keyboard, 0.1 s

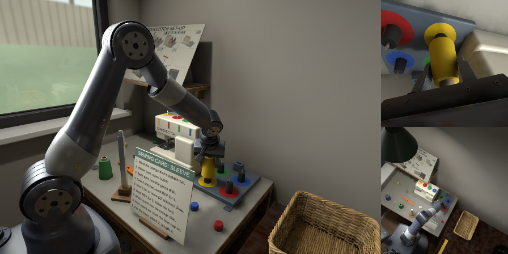R 89 416 748, 8 90 43, -99 1 16, 49. Base. Camera 520, 1 33 94, 100 -4 0

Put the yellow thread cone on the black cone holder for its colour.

> f8 x5
